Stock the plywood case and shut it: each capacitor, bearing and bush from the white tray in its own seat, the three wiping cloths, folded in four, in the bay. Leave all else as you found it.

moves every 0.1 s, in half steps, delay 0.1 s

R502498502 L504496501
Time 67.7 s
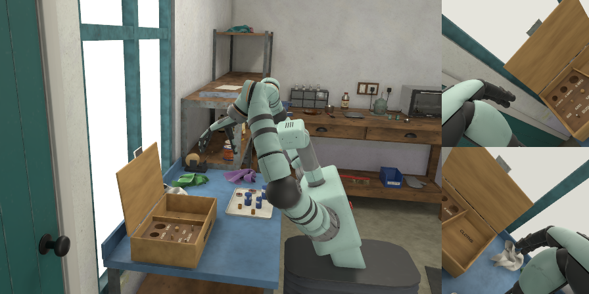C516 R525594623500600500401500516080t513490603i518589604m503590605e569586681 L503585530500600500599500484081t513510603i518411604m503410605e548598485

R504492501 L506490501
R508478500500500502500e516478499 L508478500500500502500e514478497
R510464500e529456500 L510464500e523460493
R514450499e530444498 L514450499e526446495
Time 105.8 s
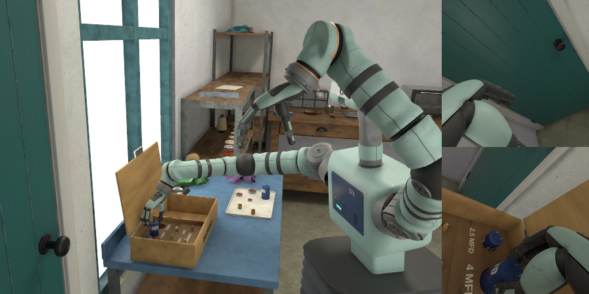C516 R447666563500600500424500435026t512519605i518558605m503558605e531622607 L525547424500600500598500519081t513510603i518411604m503410605e597552402

R502506500
R502506500
R502506500
R502506500
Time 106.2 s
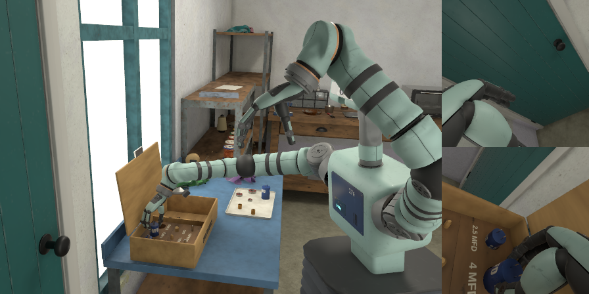C516 R447668563500600500424500435026t512519605i518558605m503558605e531623606 L525547424500600500598500519081t513510603i518411604m503410605e597552402

R502506502
R504508501
R504508499
R502506500500498500500
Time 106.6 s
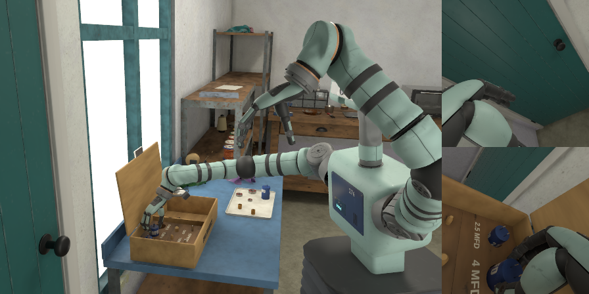C516 R447671563500600500424500435026t512519605i518558605m503558605e532624606 L525547424500600500598500519081t513510603i518411604m503410605e597552402

R502504500
hold
Rt502517496i499489498m501494499
hold
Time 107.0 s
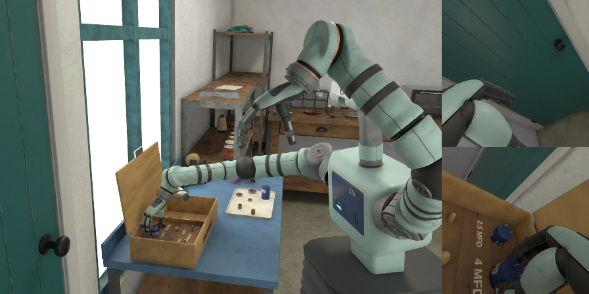C516 R447672563500600500425500434026t512519605i518558606m504558605e531625605 L526547424500600500598500519081t513510603i518411604m503410605e597552402

Ri499489497
R502498500m500494498
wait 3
Rt501511498i500494499m500497499
Rt500502500i500499500m500499500
Rt500499500i500501500m500501500
Rt500499500i500501500m500502500
Rt500498500i500502500m500502500
Rt500498500i500503500m500503500
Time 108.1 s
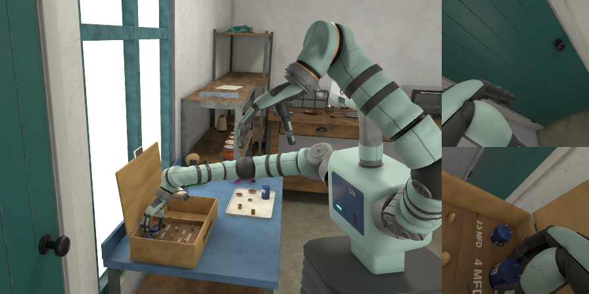C516 R447672563500600500425500434031t512516605i518560606m504560605e531625605 L525547424500600500598500519081t513510603i518411604m503410605e597552402

Rt500497500
Rt500499500m500502500
Rt501500500
Rt501501500m500501500
hold
Rt500501500
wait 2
R504476501
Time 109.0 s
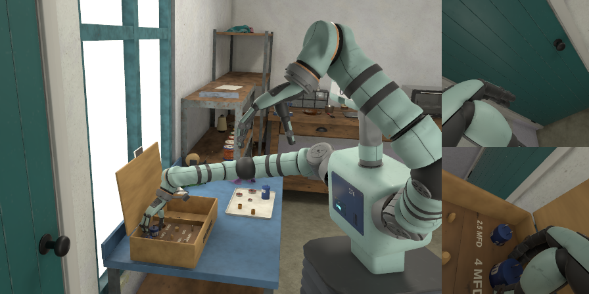C516 R447672563500600500425500434034t513516605i518562606m503563605e531625605 L525547424500600500598500519081t513510603i518411604m503410605e597552402

R509454502t500499500i500502500m500501500
R518434511500502502500
R529424521500504502500t500498500i500502500m500502500
R543434532498508500500i500502500m500502500
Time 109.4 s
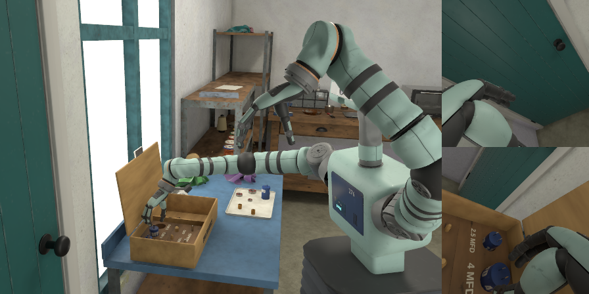C516 R450659565499600500424500435036t513515605i518564606m503564605e534619612 L525547424500600500598500519081t513510603i518411604m503410605e597552402

R554452544498514498500t500498500m500502500
R561474553500522498500i500502500m500502500
R565490561500530500500t500498500
R567496562500532500500t500498500i500502500m500502500
